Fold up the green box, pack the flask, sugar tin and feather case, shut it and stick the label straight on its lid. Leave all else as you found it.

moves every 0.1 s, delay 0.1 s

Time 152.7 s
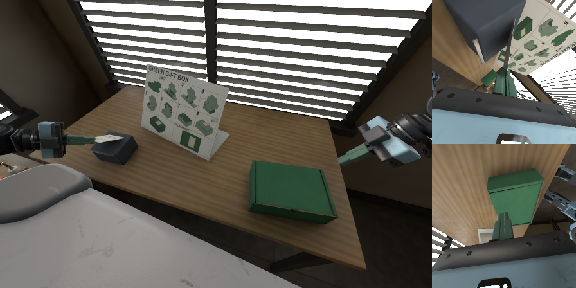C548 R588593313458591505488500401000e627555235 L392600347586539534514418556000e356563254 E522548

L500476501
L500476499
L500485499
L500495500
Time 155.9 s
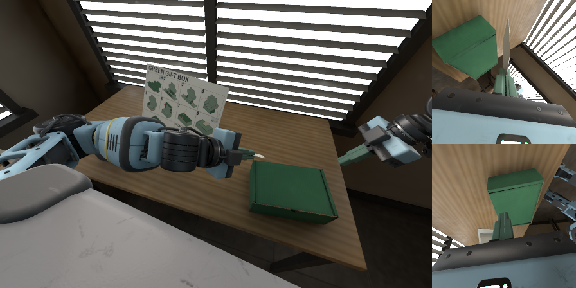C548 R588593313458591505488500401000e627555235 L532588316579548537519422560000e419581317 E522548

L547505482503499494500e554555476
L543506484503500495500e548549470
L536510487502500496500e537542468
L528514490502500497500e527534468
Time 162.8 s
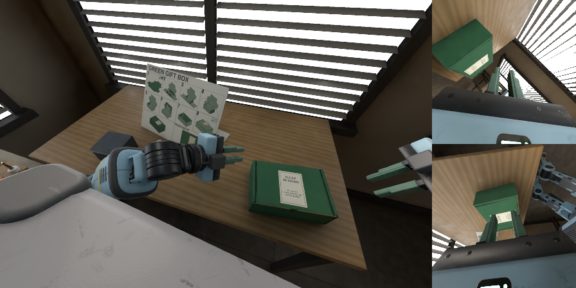C548 R597591293458590508482500402030e635554214 L518589320583538540511418556017e404604294 E522548

hold
hold
hold
hold
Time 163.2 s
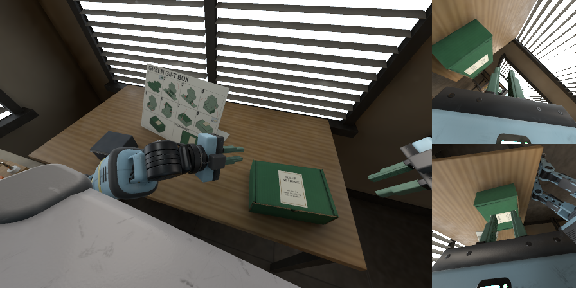C548 R597591293458591508482500402030e635554214 L518589320583538540511418556017e404604294 E522548

hold
hold
hold
hold
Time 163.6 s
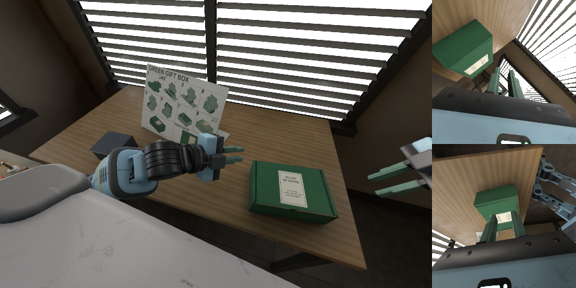C548 R597591293458591508482500402030e635554214 L518589320583538540511418556017e404604294 E522548

hold
hold
hold
hold
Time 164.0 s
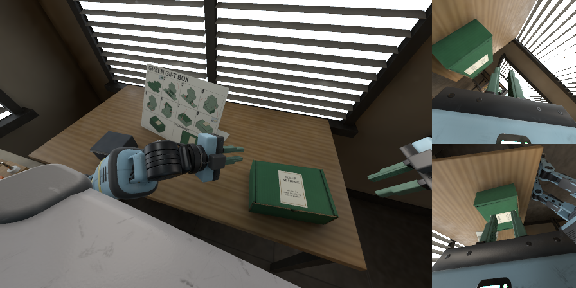C548 R597591293458591508482500402030e635554214 L518589320583538540511418556017e404604294 E522548

done
